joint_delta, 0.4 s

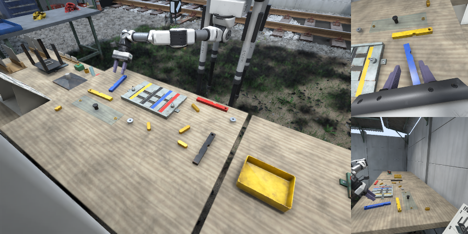R joints 14 99 101 81 122 92 -106, 746 -452 77, 68 12 -72, 17 -99 0, 48. Torso joints 624. Base. Camera 1379 357 615, -61 -38 -70, -52 85 0

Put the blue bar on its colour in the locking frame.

R531478521449517506476500
